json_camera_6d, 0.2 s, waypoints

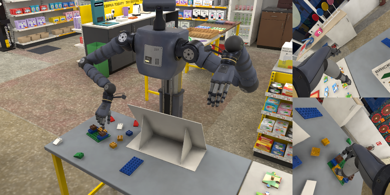R -245 167 1507, -1 88 47, -35 44 -83, 31, tips 15 15 124, 15 78 126, 7 44 74, -10 40 66, -22 40 59. L 285 -3 1016, 2 89 45, 56 -38 73, 96, tips 15 12 123, 21 -106 124, 4 -106 125, -13 -107 122, -28 -104 102. Base. Camera 907, -2 -89 -45
{"right": {"position": [-0.245, 0.167, 1.507], "rotation": [0.937, 0.175, -0.303, -0.350, 0.436, -0.829], "gripper": 0.031, "thumb": [0.015, 0.015, 0.124], "index": [0.015, 0.078, 0.126], "middle": [0.007, 0.044, 0.074], "ring": [-0.010, 0.040, 0.066], "little": [-0.022, 0.040, 0.059]}, "left": {"position": [0.285, -0.003, 1.016], "rotation": [-0.826, -0.240, 0.510, 0.563, -0.385, 0.731], "gripper": 0.096, "thumb": [0.015, 0.012, 0.123], "index": [0.021, -0.106, 0.124], "middle": [0.004, -0.106, 0.125], "ring": [-0.013, -0.107, 0.122], "little": [-0.028, -0.104, 0.102]}, "base": [0.000, 0.000, 0.000]}

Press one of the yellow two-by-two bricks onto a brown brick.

{"right": {"position": [-0.179, 0.194, 1.485], "rotation": [0.996, 0.028, -0.079, -0.083, 0.456, -0.886], "gripper": 0.031, "thumb": [0.015, 0.015, 0.124], "index": [0.016, 0.078, 0.126], "middle": [0.007, 0.044, 0.074], "ring": [-0.010, 0.040, 0.065], "little": [-0.022, 0.040, 0.059]}, "left": {"position": [0.285, -0.002, 1.016], "rotation": [-0.826, -0.239, 0.510, 0.563, -0.384, 0.732], "gripper": 0.096, "thumb": [0.015, 0.012, 0.123], "index": [0.021, -0.106, 0.124], "middle": [0.004, -0.106, 0.125], "ring": [-0.013, -0.107, 0.122], "little": [-0.028, -0.104, 0.102]}, "base": [0.000, 0.000, 0.000]}
